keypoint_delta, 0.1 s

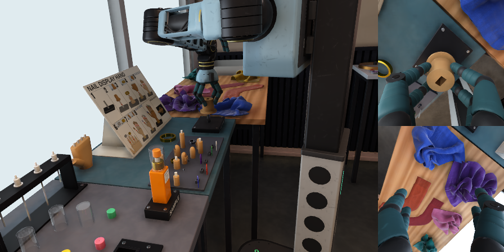R 110 157 1411, 0 100 0, -96 0 -28, 112, tips 19 -66 131, 19 66 131, -19 66 131, -19 -66 131. L 56 325 1109, 0 100 -1, 93 0 37, 30, tips 19 23 130, 19 -24 131, -19 -22 130, -19 21 131. Base. Camera 1275, -3 36 93, 100 7 0

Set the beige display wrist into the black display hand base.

R500500500 L500524500487499495514499506t500486496i501525490m500523491r500477491 B500500500
